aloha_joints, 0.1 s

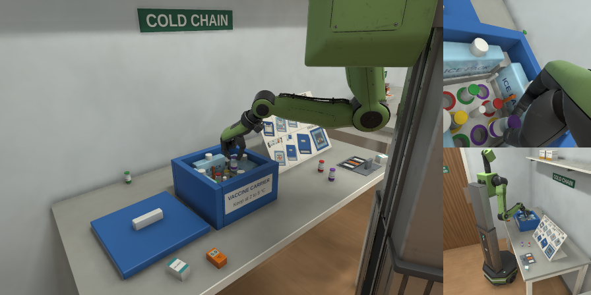R joints -22 14 121 -62 2, 364 -240 153, 1 -20 -98, 100 6 0, 8, tips 16 31 124, 16 62 125, 7 45 62, -10 44 55. Torso joints 909. Base. Camera 86 571 548, 34 -86 -39, -93 -35 -4
[-0.382, 0.243, 2.112, -1.079, 0.037, 0.08, 0.016, 0.031, 0.124, 0.016, 0.062, 0.125, 0.007, 0.045, 0.062, -0.010, 0.044, 0.055, 0.909, 0.000, 0.000, 0.000]

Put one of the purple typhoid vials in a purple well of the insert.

[-0.362, 0.221, 1.963, -0.950, 0.005, 0.00, 0.017, 0.042, 0.121, 0.017, 0.051, 0.122, 0.007, 0.045, 0.063, -0.010, 0.044, 0.055, 0.909, 0.000, 0.000, 0.000]
